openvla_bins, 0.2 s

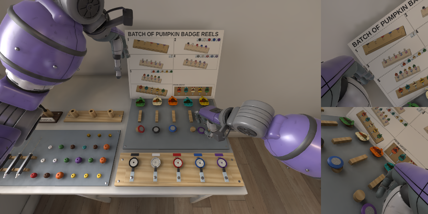R 165 84 520, 0 65 76, -37 -71 60, 19, tips 17 23 107, 17 71 108, 7 44 74, -10 40 66. L -126 -142 432, 0 65 76, 0 76 -65, 96, tips 15 12 123, 21 -106 124, 4 -106 125, -13 -107 122. Base. Head 0 50. Camera 476, 0 -64 -77

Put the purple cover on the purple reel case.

130 127 129 130 130 129 51 128 128 128 128 128 128 128 128 128 128 128 128 128 128 128 128 128 128 255 128 128 128 128 128 128 128 128 128 128 128 128 128 128 128 128 128
